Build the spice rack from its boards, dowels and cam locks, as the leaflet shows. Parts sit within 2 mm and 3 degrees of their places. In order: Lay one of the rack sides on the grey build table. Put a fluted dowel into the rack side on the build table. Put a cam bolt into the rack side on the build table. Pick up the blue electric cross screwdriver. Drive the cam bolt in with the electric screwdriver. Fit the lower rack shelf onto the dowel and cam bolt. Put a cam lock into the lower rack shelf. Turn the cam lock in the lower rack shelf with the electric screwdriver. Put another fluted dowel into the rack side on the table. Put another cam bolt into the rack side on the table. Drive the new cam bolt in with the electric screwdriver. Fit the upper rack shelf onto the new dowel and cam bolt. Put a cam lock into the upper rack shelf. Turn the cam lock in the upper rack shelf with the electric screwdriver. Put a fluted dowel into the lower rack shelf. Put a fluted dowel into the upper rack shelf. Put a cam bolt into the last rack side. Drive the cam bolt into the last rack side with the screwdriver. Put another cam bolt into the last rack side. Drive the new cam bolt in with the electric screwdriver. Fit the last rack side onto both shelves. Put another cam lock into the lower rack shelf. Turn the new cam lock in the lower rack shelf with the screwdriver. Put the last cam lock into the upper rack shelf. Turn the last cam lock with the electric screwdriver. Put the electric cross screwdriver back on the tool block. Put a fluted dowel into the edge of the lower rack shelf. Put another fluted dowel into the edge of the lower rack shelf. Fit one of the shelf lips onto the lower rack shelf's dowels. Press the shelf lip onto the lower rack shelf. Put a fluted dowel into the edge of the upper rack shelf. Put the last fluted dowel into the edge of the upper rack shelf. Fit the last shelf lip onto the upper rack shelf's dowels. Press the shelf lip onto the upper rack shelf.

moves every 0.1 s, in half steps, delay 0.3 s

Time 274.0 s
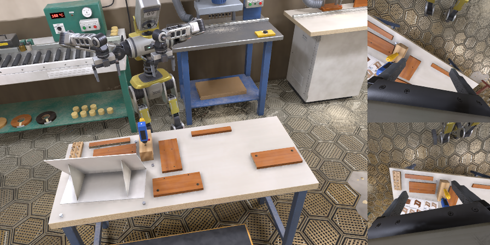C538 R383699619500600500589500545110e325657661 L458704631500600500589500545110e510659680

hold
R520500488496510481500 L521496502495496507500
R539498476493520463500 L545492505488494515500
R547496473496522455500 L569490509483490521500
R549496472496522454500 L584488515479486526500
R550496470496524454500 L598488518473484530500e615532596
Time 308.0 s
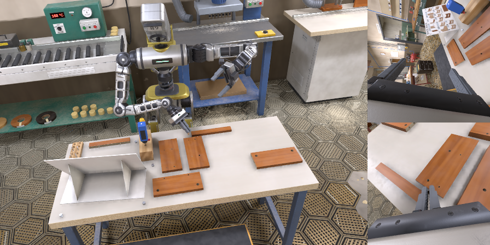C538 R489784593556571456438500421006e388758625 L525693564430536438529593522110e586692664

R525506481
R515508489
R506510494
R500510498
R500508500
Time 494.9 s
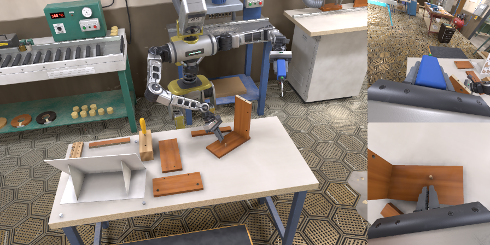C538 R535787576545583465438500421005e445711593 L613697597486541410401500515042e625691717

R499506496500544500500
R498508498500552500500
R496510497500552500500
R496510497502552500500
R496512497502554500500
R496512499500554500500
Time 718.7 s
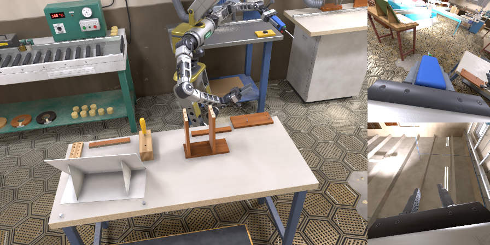C538 R588743645582443490518508598044e486733629 L655696763555541428421500439042e578692855

R511540521553500487500
R511542521553502487500
R510542520553506487500e530542554
R509546518555508486500e531538556
R510548515554512484500
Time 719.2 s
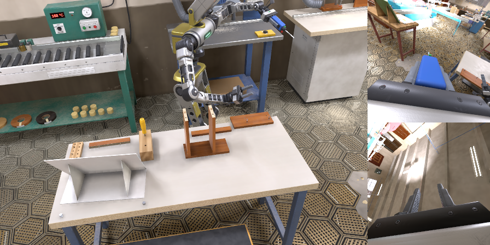C538 R591754651575447461514455588044e494747641 L655696763555541428421500439042e578692855

R509552511551516484500
R509554506549518483500
R507558503549522483500
R506560498546528482500
R505564492543532482500e551508572
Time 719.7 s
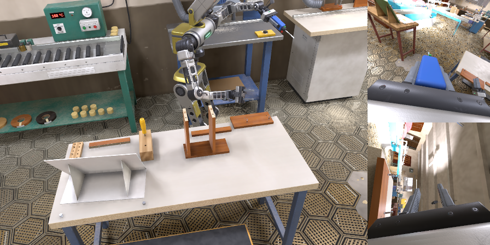C538 R594766655563462432512418557044e502758658 L655696763555541428421500439042e578692855

R504568483539538482500e562496570
R502568477533540485500
R501562476526538488500
R499554477519532492500
R499532487511520498500
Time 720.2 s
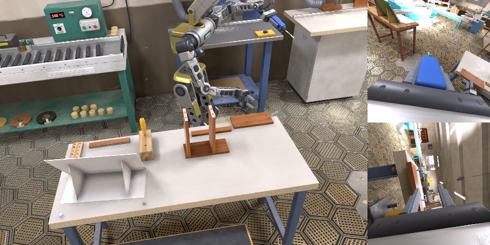C538 R595785653531489406504401512044e515762679 L655696763555541428421500439042e578692855

R497512495
hold
hold
hold
hold
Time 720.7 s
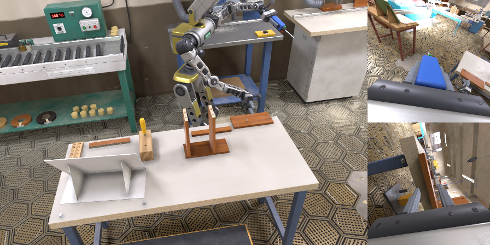C538 R595795649511499401500400501044e530756691 L655696763555541427420500439042e578692855

hold
R503500475
R506498451
R506498444
R505500449
R504500462
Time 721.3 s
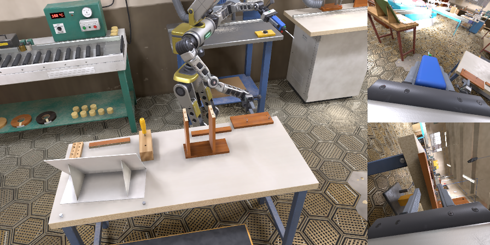C538 R596795645512500401500400500044e530756689 L655696763555541427421500439042e578692855

R504500473
hold
R500500496
hold
hold
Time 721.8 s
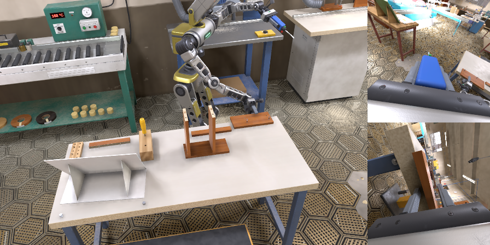C538 R597795634512500401500400500044e531755684 L655696763555541428421500439042e578692855

R500500500500500500460
R500500500500500500460
R500500500500500500460
R500500500502500499484
hold
R500490500500500500500
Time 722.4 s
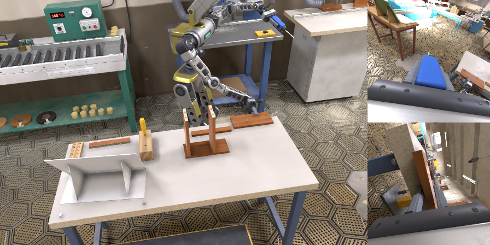C538 R597795634512499401500400501016e531755684 L655696763555541428421500439042e578692855

R500478500
R500458500e475510473
R500442500e472510468
R500424500e471508466
R497408499e474504467
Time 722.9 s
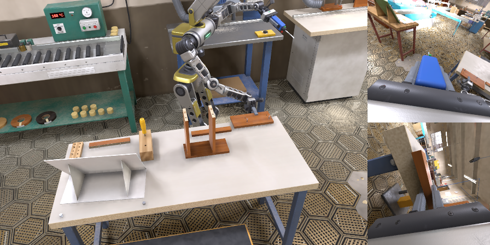C538 R597793634512501401500400499016e528756682 L655697763555541427420500439042e578692855

R500406500e482500469
R500412500e491498475
R500428500e497496481
R500446500
R500470500
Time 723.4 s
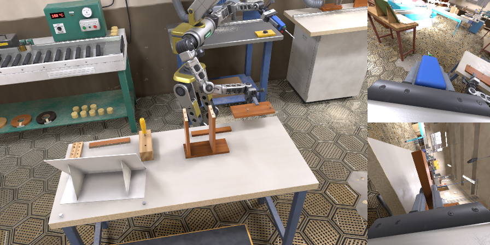C538 R597772634512501401500400499016e521758673 L655696763555541427420500439042e578692855

R500488500
hold
hold
B499500499
B494500491
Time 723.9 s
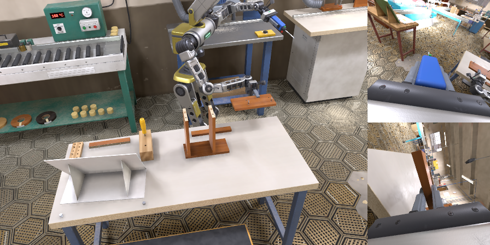C538 R597760634512501401500400499016e521757670 L655696763555541428421500439042e578692855

B485500475
R496498501 B475501458
R494498499 L494496499 B467502446
L496496498 B462502439
R497496500 B461502436
B463502439
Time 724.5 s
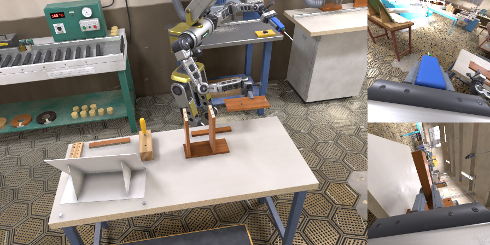C538 R583760631504501400500400499016e510757672 L651697755550541424416500445042e580692852

R500498500497500503500 B469502448
B477501461
R504500501 L503500503 B486500477
hold
R504498501 L502500504
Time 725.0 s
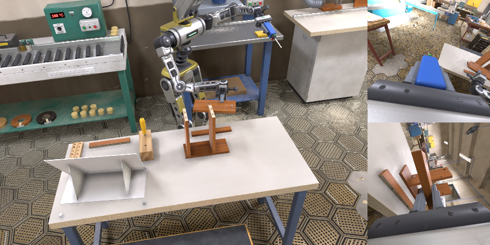C538 R537760627482500402500400500016e475757684 L631696732531541414406500466042e586692843

hold
hold
hold
hold
hold
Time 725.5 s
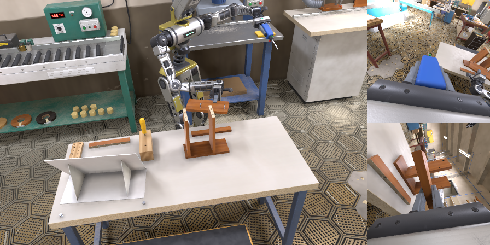C538 R530760627478500403501400500016e470757687 L628697729528541413405500470042e586692842

R498474493493498490500
R495444486484494478500
R492420481477492467500
R487404480474492458500e480490470
R487394480472492454500e486484466
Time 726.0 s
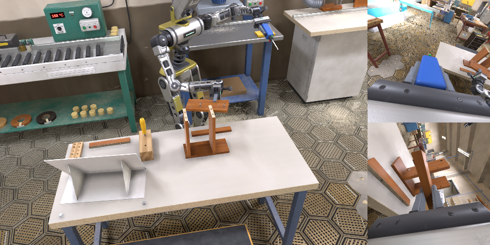C538 R529756626479498402494400503016e470757686 L628697729528541413405500470042e586692842

R485392481474492452500e490484470
R482392484475492451500e495484474
R481396485475492451500e499482474
R481400485475494451500e507480475
R480406487478494450500e510480477
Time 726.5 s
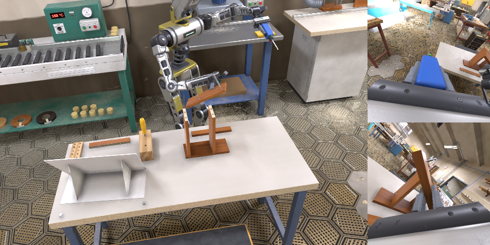C538 R526729621483484403452415523016e465754679 L627696729528541413405500470042e586692842

R480412487478492450500e512480481
R478418486479492449500e513482483
R478428486482492448500e515482484
R479434484482490448500e514482485
R479442481482490448500e510484487
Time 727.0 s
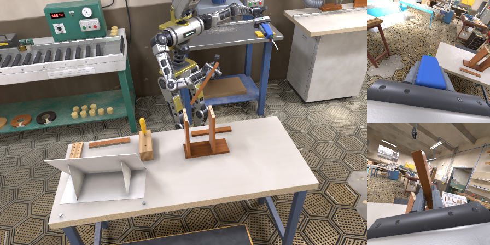C538 R521703617478473406417455532016e467749673 L627696729528541413405500470042e586692842

R479454479485488448500e509486489
R480464477486486449500e506490492
R479474474489484449500e502494494
R480486470490484447500e500496497
R481494465490484447500e496500499
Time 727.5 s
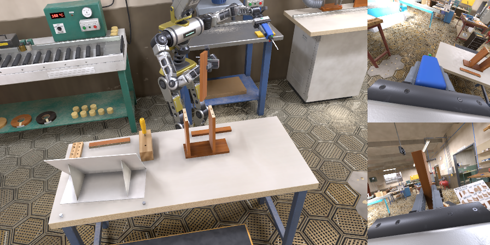C538 R515688611474472408404507526016e470745669 L627697729528541413405500470042e586692842

R482506464492480448500e490506503
R484516462496478449500e486510505
R483524459499478449500e484512505
R484530455499478449500e480514507
R484540452501478450500e477518510
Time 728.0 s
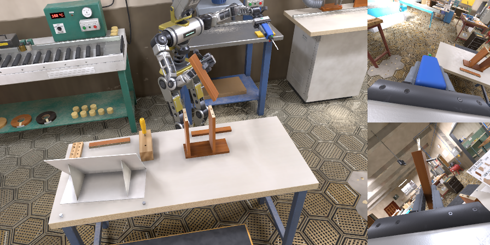C538 R510687602477478405417555507016e470744669 L627696729528541413405500470042e586692842

R482548451503478450500e473518512
R485554451506476449500e472520514
R483560449508476450500e471520515
R482566448509476452500e469518514
R482566448511478453500e467514513
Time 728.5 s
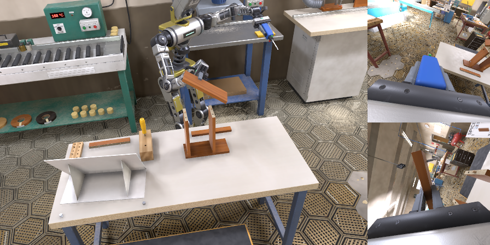C538 R506696590489488401449586495016e463749671 L627696729528541413405500470042e586692842

R484558458510482460500e473510509
R489546469508486470500
R492524484503492482500
hold
hold
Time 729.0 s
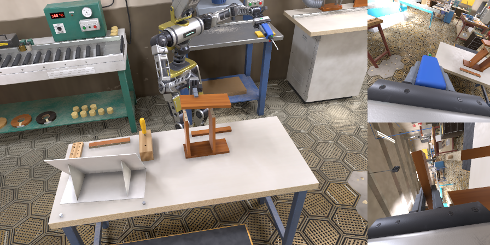C538 R502714576508499400492600498016e455753674 L627696729528541413405500470042e586692842

R502496501
hold
R500498500
hold
R499498502500500497500
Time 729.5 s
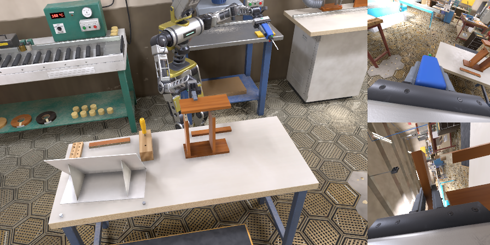C538 R501717573511500401500600500016e454754675 L627697729528541413405500470042e586692842

hold
hold
R499510502
R499522502
R500522500
R500514500
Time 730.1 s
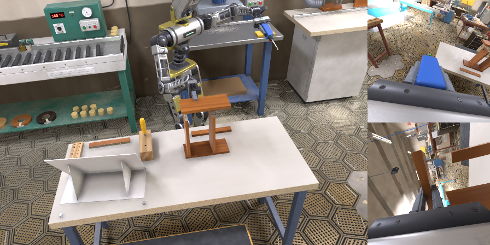C538 R501717573511500401500600500016e454754675 L627696729528541413405500470042e586692842

R499510502500500497500
R499510502
R499512502
R499512502
hold
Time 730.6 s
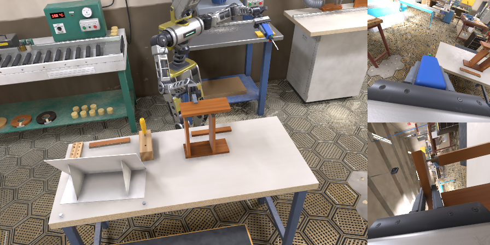C538 R501723573511500401501600500016e454755678 L627696729528541413405500470042e586692842

hold
hold
R499508502501500498500
R499516502503500500500
R499522502
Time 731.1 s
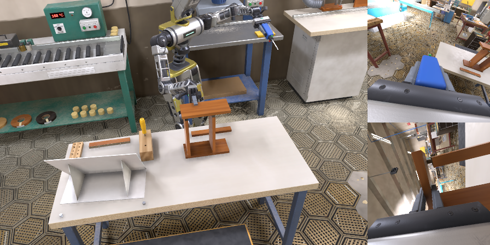C538 R501725573511500401501600500016e454756679 L627697729528541413405500470042e586692842

R499524502
R499532502e492506507
R500538500
R498544499
R500550497
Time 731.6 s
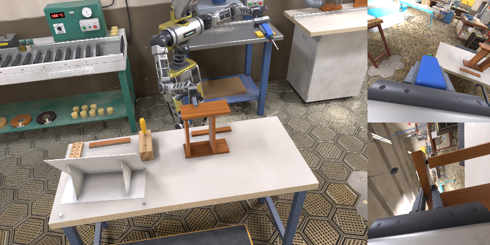C538 R501727574511499401501600499016e454757680 L627696730528541413405500470042e586692842

R500550497
R500548497
hold
hold
R500564497
R500576497
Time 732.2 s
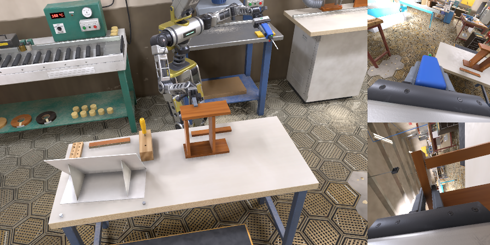C538 R501728574511498401501600498016e454757680 L627696730528541413405500470042e586692842

R501576496
hold
hold
R500572493
R499552494
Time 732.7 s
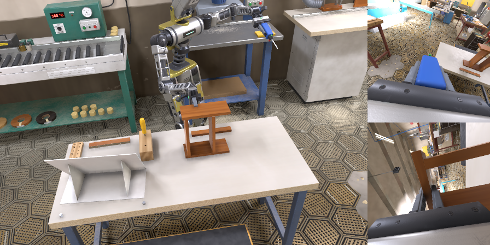C538 R501728574511496401501600496016e454758681 L627696731528540413405500470042e586692842

R499530494
R499516494
R500508497
R499506502
hold
hold
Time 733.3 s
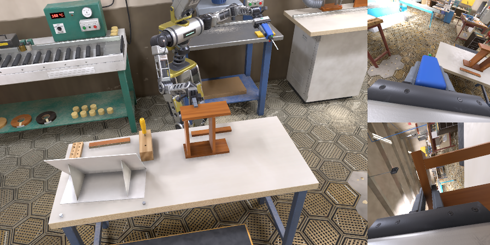C538 R501728573511500401501600500016e454757680 L627697729528541413405500470042e586692842

R500498500498500499500
hold
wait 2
R499500502500500500524
hold
hold
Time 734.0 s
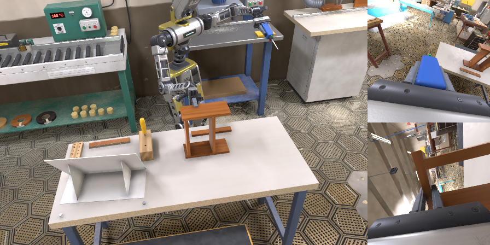C538 R501728573511500401500600500016e454757680 L627696729528541413405500470042e586692842

hold
R498502506
R497504523503500500500
R497506540
R494504554503500500500
R492500557
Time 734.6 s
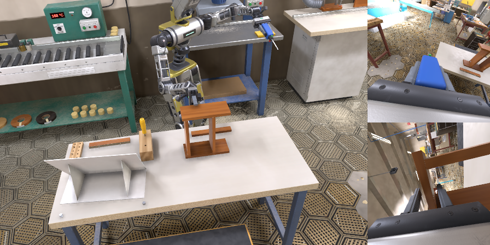C538 R500728574511500401500600500040e454757681 L627696729528541413405500470042e586692842

R494500551
R496500535e489510521
R498498516e492504507
hold
hold
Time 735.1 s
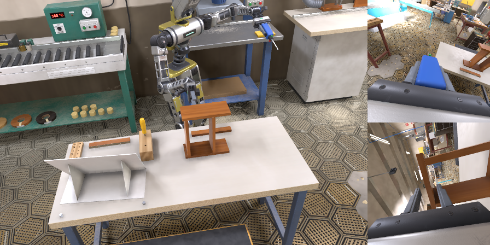C538 R499729588511502401501600502040e451762690 L627696729528541413405500470042e586692842

hold
R498498499499500502500
R494494498496502505500
R485484496491506511500
R478474493485508519500
R469462491482510527500
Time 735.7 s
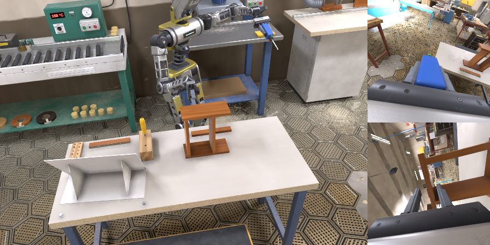C538 R499728589511501401500600501040e450763690 L627696729528541413405500470042e586692842

R463454492477514533500
R459442494472516539500
R457430497469520547500
R458418503464524553500
R460408510461528558500e459480468
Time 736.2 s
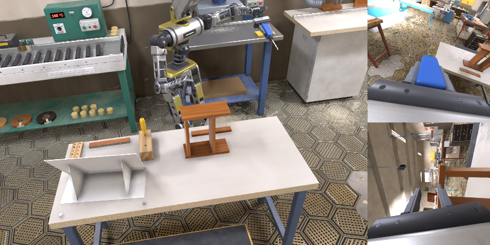C538 R491718587503486401475596486040e446761687 L627696729528541413405500470042e586692842

R463402519457532560500e454474468
R470394530453536565500
R480390540450542568500
R490392553445546569500
R503396565441550571500
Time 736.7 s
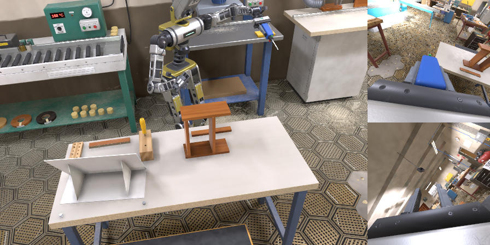C538 R480693590495450414424558470040e435756680 L627696729528541413405500470042e586692842

R516404575438554571500
R528414582435556569500
R540430589432558566500e452446473
R551448592426560564500e455444476
R556466591421560560500e457436477
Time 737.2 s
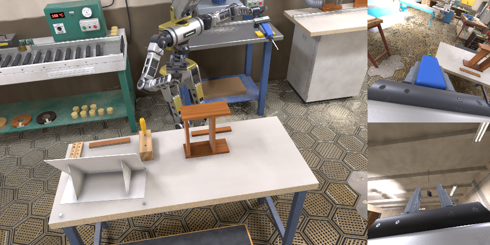C538 R480667605508415448400492498040e422745671 L627696729528541413405500470042e586692842

R561486587419560556500e457430480
R564506581414558553500e457428484
R562524573411554550500e461428488
R557540561412548546500e463426492
R551552549410544542500e469426494
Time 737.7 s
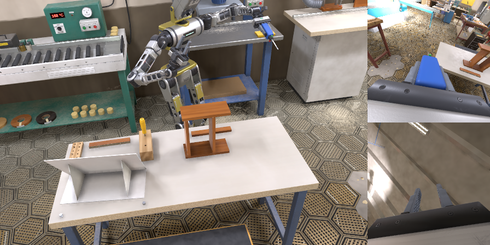C538 R496655632552415503443467575040e409729665 L627696729528541413405500470042e586692842

R543560536410540539500e474428498
R534564521411534537500e477428500
R525566509413528534500
R517564501416522531500
R508560493421518530500
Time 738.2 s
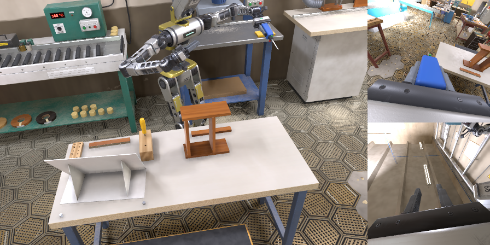C538 R510668646587460528485532593040e400709663 L627696729528541413405500470042e586692842

R501554486427514527500e490444507
R498550483433510524500
R494542478440508522500
R491534478447504523500
R492526481455502519500
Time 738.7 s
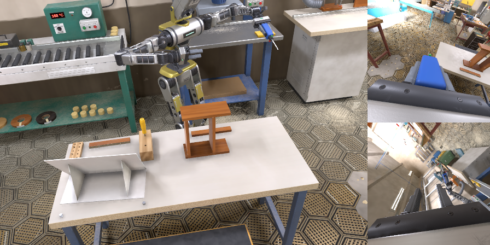C538 R513685644597507523482586548040e396691664 L627697729528541413405500470042e586692842

R491522483463502515500
R491516486470502512500
R493510490478500509500
R498506493486500505500
R498502496
